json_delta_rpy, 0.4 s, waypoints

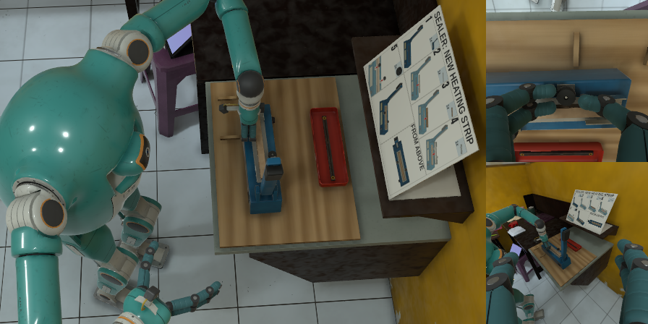R 412 -277 547, 24 93 -30, 97 -26 -4, 126, tips 0 -75 146, 12 74 147, -12 74 147. L 350 309 97, 0 0 -100, -35 94 0, 25, tips 0 22 129, 12 -21 130, -12 -20 130. Base. Camera 634 -633 1816, -14 43 -89, 94 34 2

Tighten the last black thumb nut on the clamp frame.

{"right": {"position": {"x": -0.3, "y": 0.1, "z": 0.3}}, "left": {"position": {"x": -0.2, "y": 0.7, "z": -1.8}, "rotation": {"roll": -0.1, "pitch": 0.5, "yaw": 1.2}, "grip": 0.12, "thumb": {"thumb_x": 0.0, "thumb_y": -4.5, "thumb_z": 0.0}, "index": {"index_x": 0.0, "index_y": 6.2, "index_z": 0.0}, "middle": {"middle_x": 0.0, "middle_y": 6.3, "middle_z": 0.0}}}
